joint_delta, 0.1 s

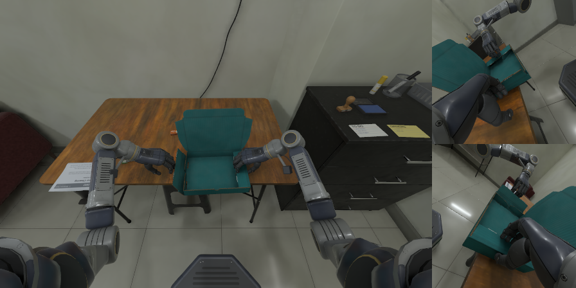R joints 36 36 -44 76 72 -91 -75, 484 -122 48, 1 20 -98, 3 98 20, 35, tips 15 22 124, 21 72 125, 4 72 125, -13 72 122, -27 74 109. L joints 42 33 -29 79 66 -105 -79, 466 218 67, 3 -17 -98, -13 98 -18, 34, tips 15 -22 124, 21 -71 125, 4 -70 125, -13 -72 121, -27 -74 109. Torso joints 529. Base. Head 0 48. Camera 112 0 639, 67 0 -74, 0 -100 0

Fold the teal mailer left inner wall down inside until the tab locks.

R500500498497497500499497t500503499i500500500m500499500l500500500 L478499499526503505539501t500500500i500500500m500500500l500500500 B500500500 E499500
